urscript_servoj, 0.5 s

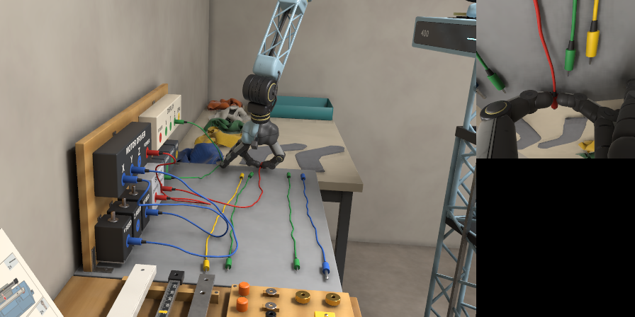R joints 58 78 31 105 79 -45 -105, 515 -358 18, -11 -25 -96, 89 -45 1, 5, tips 0 -16 157, 30 120 161, 0 12 160, -30 118 163. Torso joints 837. Base. Camera 880 1143 529, -18 -94 -30, -98 18 4
servoj([1.0064, 1.3638, 0.5392, 1.8260, 1.3818, -0.7896, -1.8241])
rq_move(247)
set_thumb([0.000, -0.016, 0.157])
set_index([0.030, 0.120, 0.161])
set_middle([0.000, 0.012, 0.160])
set_ring([-0.030, 0.118, 0.163])
set_torso([0.837])
set_base([0.000, 0.000, 0.0000])

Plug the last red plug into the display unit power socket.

servoj([1.0056, 1.3337, 0.5495, 1.8481, 1.4147, -0.7983, -1.8378])
rq_move(255)
set_thumb([0.000, -0.005, 0.151])
set_index([0.030, 0.105, 0.171])
set_middle([0.000, -0.008, 0.148])
set_ring([-0.030, 0.103, 0.173])
